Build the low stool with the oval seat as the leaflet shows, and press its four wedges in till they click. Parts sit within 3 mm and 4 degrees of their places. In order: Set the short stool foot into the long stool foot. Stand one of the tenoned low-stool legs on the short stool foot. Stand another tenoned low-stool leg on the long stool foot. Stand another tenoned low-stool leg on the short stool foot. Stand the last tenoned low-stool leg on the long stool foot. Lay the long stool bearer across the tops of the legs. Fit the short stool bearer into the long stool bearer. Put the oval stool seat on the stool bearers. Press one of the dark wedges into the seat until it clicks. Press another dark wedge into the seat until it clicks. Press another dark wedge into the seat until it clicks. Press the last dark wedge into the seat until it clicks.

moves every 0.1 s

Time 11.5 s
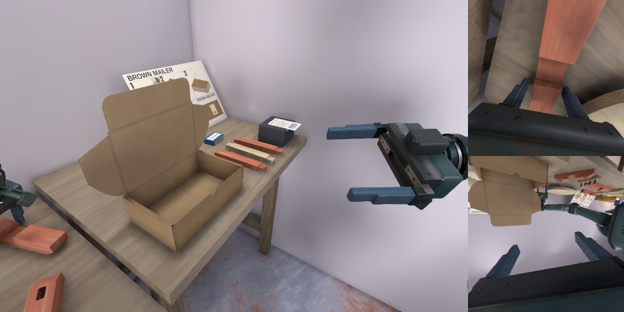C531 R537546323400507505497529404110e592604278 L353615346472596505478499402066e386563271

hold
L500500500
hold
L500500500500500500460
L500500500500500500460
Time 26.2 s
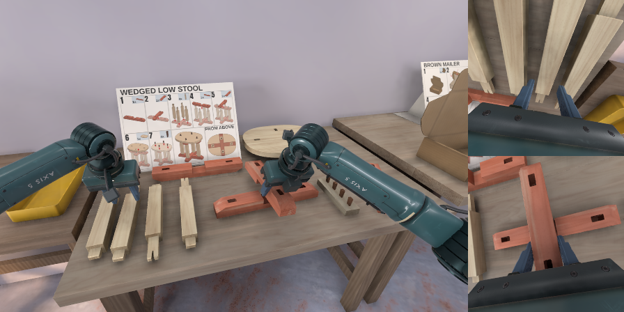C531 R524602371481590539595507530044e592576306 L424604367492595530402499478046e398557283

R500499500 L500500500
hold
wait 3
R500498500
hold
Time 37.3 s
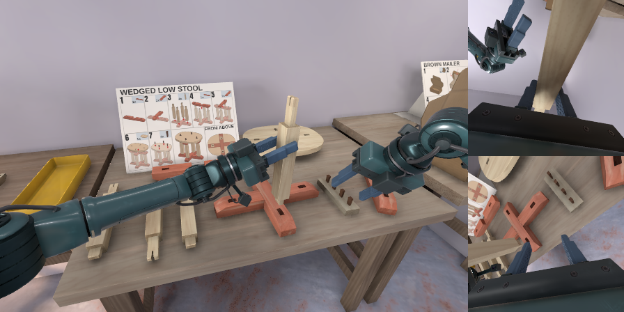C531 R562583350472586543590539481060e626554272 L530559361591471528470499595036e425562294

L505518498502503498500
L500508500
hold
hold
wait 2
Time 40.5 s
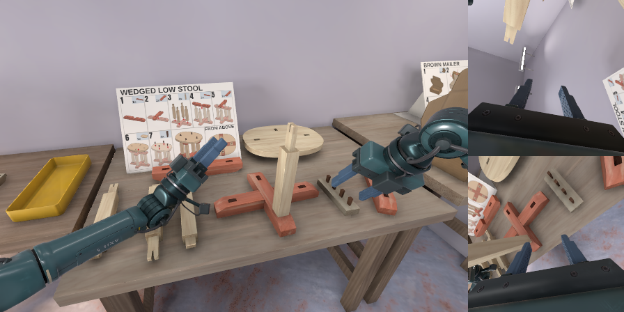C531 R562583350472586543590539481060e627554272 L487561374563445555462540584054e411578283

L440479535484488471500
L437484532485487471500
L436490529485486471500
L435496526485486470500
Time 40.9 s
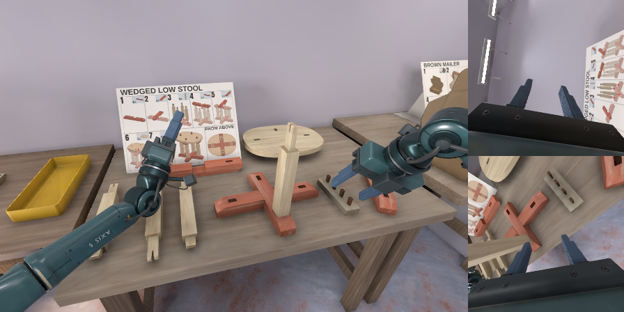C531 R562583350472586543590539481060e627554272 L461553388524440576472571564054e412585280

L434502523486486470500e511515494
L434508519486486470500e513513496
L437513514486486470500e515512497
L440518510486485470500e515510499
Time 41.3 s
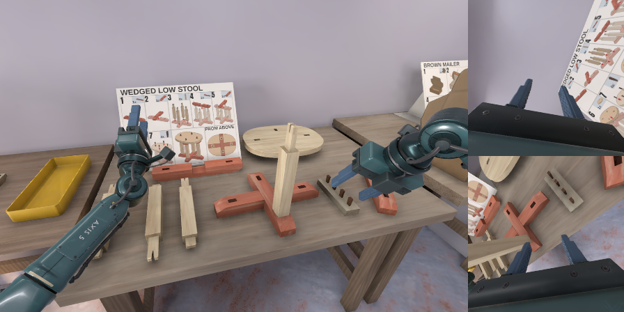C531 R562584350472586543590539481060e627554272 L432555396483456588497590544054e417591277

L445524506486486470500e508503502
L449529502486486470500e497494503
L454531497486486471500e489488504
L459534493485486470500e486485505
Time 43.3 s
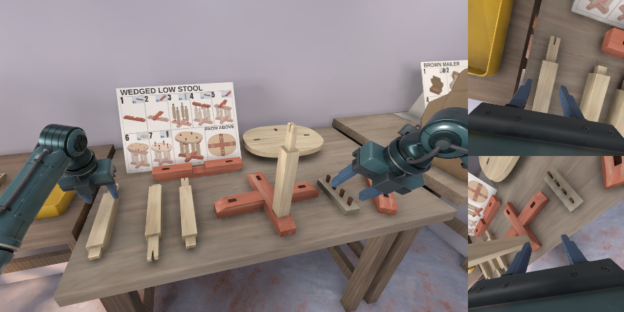C531 R562583350472586543590539481060e627554272 L409604367490595529596502527054e408579281

L500507502500500500496
L500515504
L499521506
L499522507
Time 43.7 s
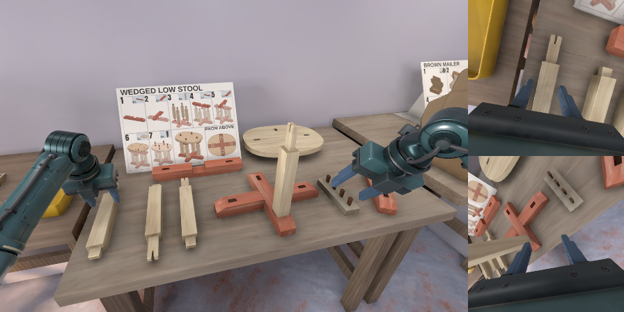C531 R562583350472586543590539481060e627554272 L408609368490595528596502527050e409580281

L499520506
L499515504
L498508502
L499503501
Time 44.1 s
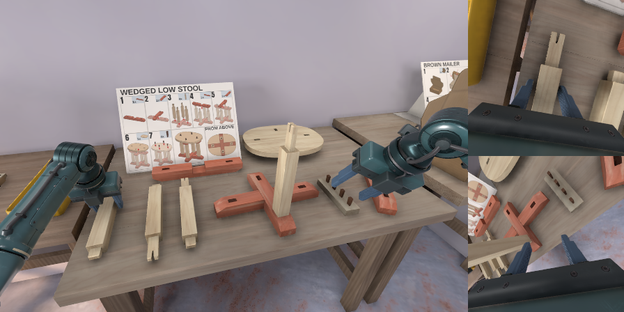C531 R562583350472586543590539481060e627554272 L408616370490595528596502527050e410581281

hold
hold
L500500500500500500460
L500500500500500500460
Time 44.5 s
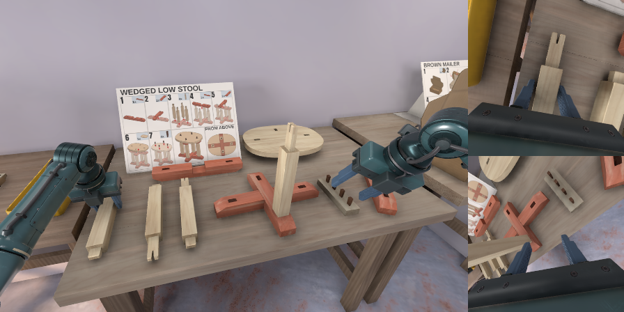C531 R562583350472586543590539481060e627554272 L408616370490595529596502527040e410581281

L500500500500500500460
L500500500500500500464
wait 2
L500494500
L500484500
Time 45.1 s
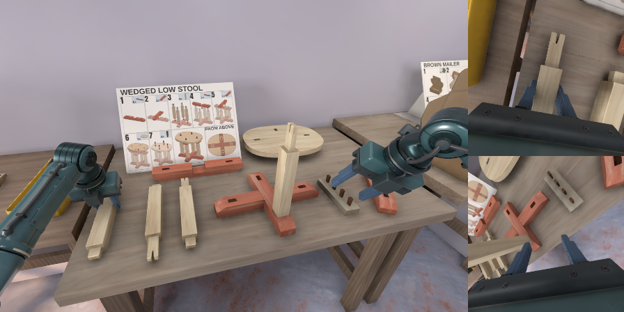C531 R562583350472586543590539481060e627554272 L408615370490595528596503527036e410581281

L504470501502499502500
L511457502504497507500
L523453504508495513500
L536458506512493519500
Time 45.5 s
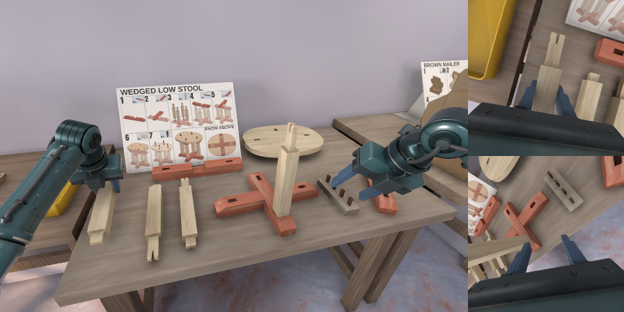C531 R562583350472586543590539481060e627554272 L413599371479591534594510531036e411577284

L546463508517492521500
L549464509521494520500e527502509
L549465508523497518500
L551466507525499516500
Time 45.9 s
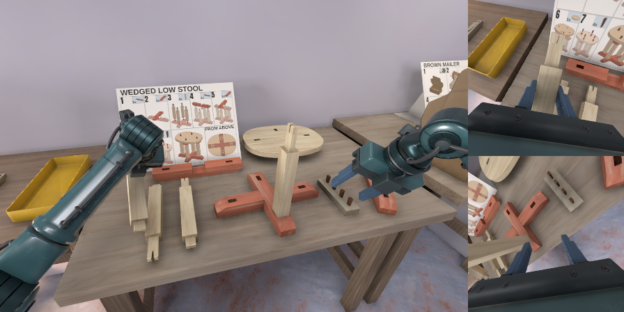C531 R562584350472586543590539481060e627554272 L433584375451567555586526545036e422577288

L555466506527502514500
L556468504528505511500
L557470502529507509500
L559472500529509507500
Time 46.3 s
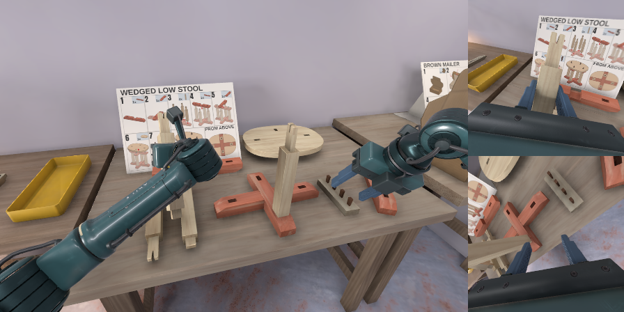C531 R562584350472586543590539481060e627554272 L458570377446528580584521550036e431578290

L559474498529511505500
L561474496530513504500
L560479493528513503500
L558485491527514502500
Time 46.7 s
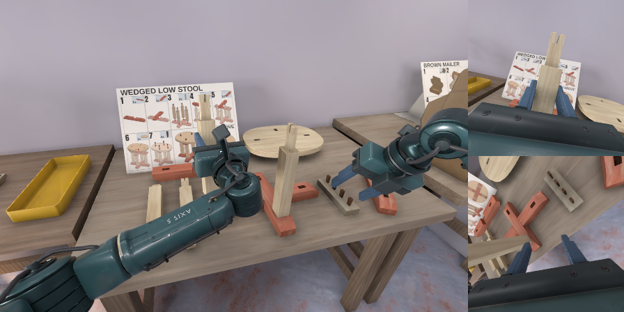C531 R562584350472586543590539481060e627554272 L484559376462487591592507540036e440579290

L545497492521512501500
L523511495511507501500
L506514498
L500508500
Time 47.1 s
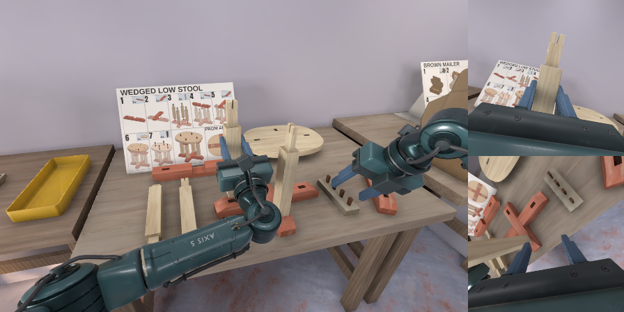C531 R562584350472586543590539481060e627554272 L496561373473468591596502529036e444581289

hold
hold
hold
L500506499501499500500
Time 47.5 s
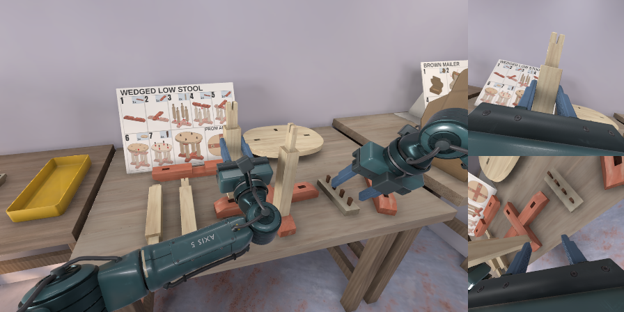C531 R562584350472586543590539481060e627554272 L496562373473468591596502529036e445581289

L500512499
L500516499
L499515500
L500516500500500500500
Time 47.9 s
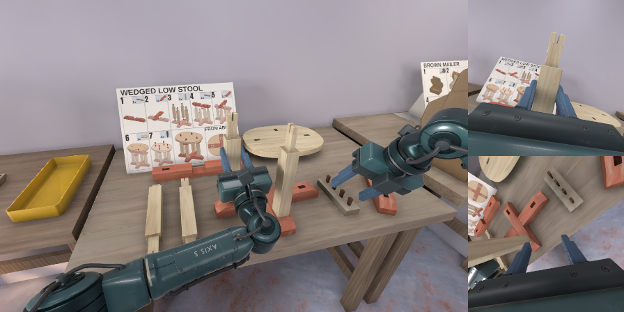C531 R562584350472586543590539481060e627554272 L496569373472467590595502530036e446583288

L500513500
L500508500
hold
hold
R500501500500500500496 L499504501499500500520
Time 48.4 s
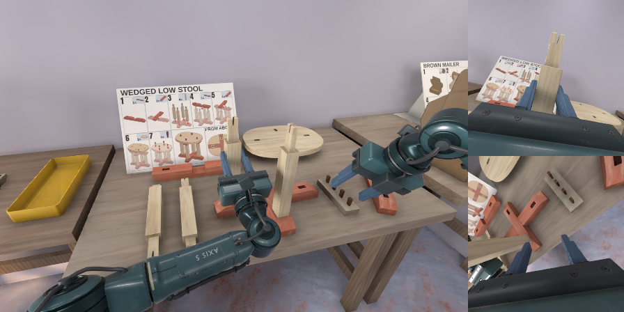C531 R562584350472586543590539481060e627554272 L496570373473466590595502530036e446584287

hold
L499504500
hold
hold
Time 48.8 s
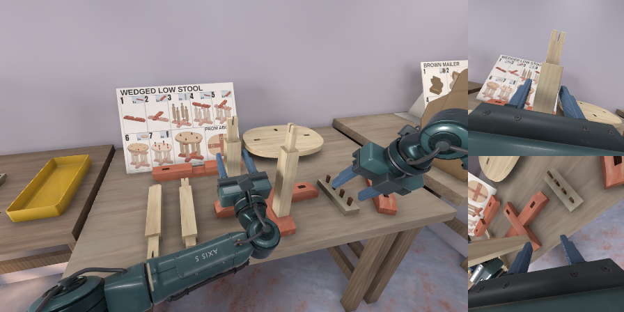C531 R562584350472586543590539481056e627553272 L496571373473467590595502530056e446585287

hold
R498500500 L500500499
R489499497500499499500 L503503490
R477499493501498498500 L505507479
R461498488503496496500 L501510466497500499500
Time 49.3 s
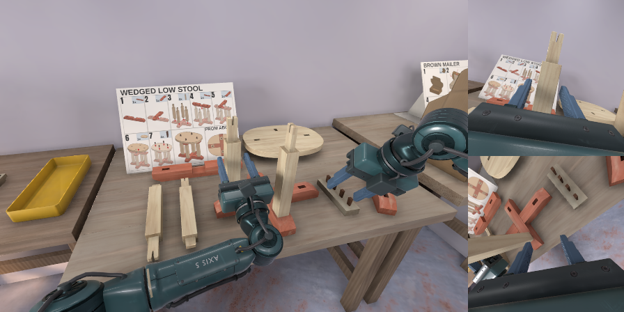C531 R557583349472586543591538483056e625558275 L497573368473467590596502530056e445587286

R447497485505495495500 L491511458494500498500
R439496485506494494500 L470506465489500497500e461512490
R438498486505494494500 L450499478484501496500e447504490
R436500488505493494500 L439493487482501496500e442499488
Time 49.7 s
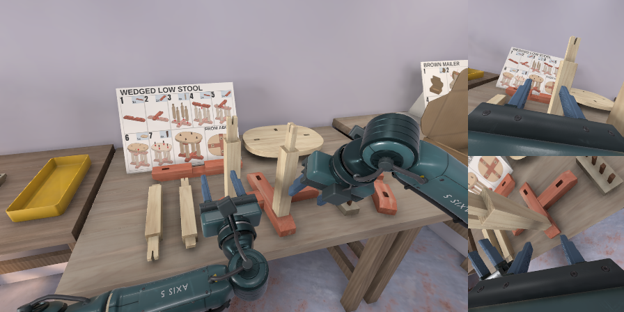C531 R533582342476585548595531493056e608572294 L486575354472484595596503528056e430592281

R436503491506493494500e446508544 L438491492483501495500e445494486
R435506494506494494500e449493541 L438491496483501495500
R436508497506494494500e451481537 L437490497482501496500
R436511500505493494500e449482531 L437490496482500496500
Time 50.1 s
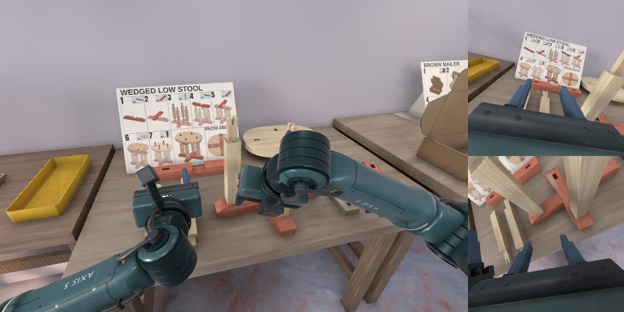C531 R505584339479582553598522505056e585570312 L459572351473512596596503526056e406587274

R437514504505493494500e447484525 L438490495483500496500
R438517508505494495500 L439490495483501495500
R438520510505494495500 L438490495482501495500
R440522513505493495500 L439491494482501496500
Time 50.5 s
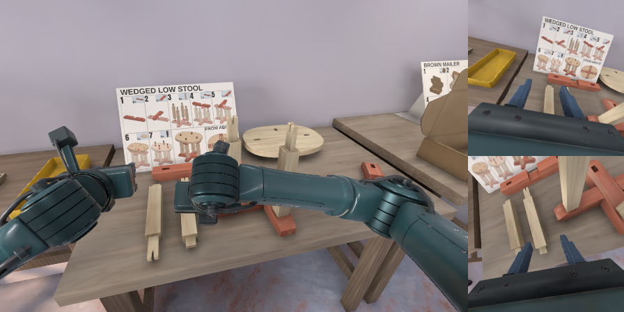C531 R479591342481579558598512515056e561566320 L432568349476538589597503525056e388578264

R441524515505493495500 L439490494482501496500
R443525517505494495500e449505495 L439490494482501495500
R447524517504494495500e452504492 L439490494482501495500e481477481
R459520513503495497500e464497494 L441491493482501495500
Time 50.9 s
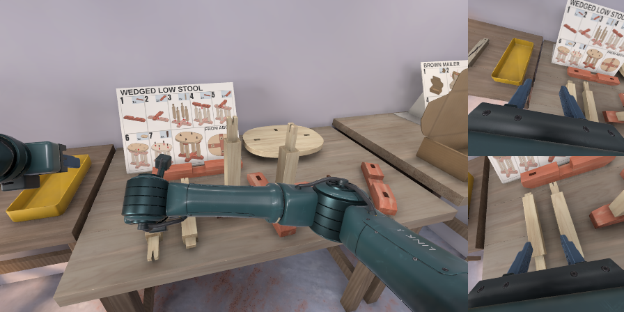C531 R454600349483576563597502525056e539566319 L405563346480562576597503523056e376567254

R473513509502497499500e477491497 L446491493483501496500
R488507505e490493499 L458492495488501497500
L472495497492500498500
R500501501 L486498498
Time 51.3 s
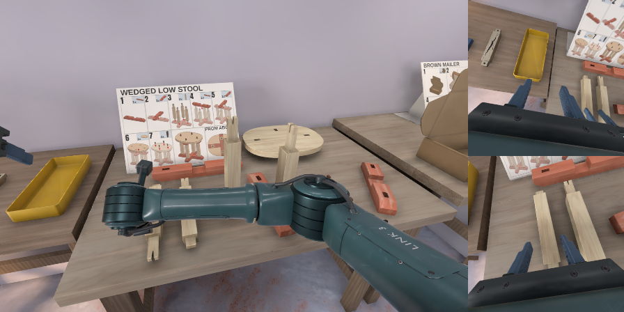C531 R447604351482575564596500527056e532564318 L387560344485576563598502522056e373560251

R500501501500500500500 L496499499498500500500
hold
hold
hold
hold
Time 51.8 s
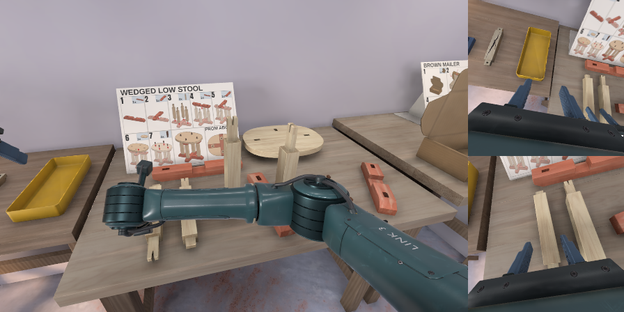C531 R447604351482575564596500527056e532564318 L385560343485578561598502522056e373560251

R500507506
R499514512
R497520517
R496521518500499500500
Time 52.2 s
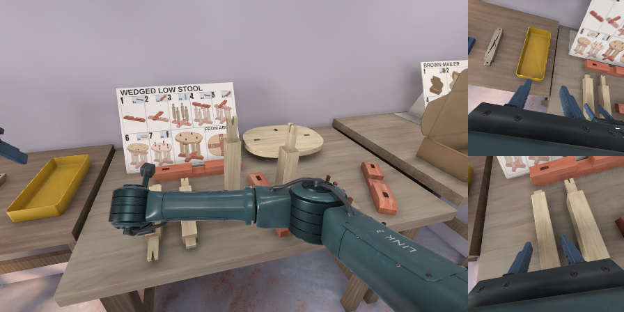C531 R446609356482575564596500527056e531566317 L386560343485578561598502522056e373560252

R496519516
R496514512
R498508506
R500503502
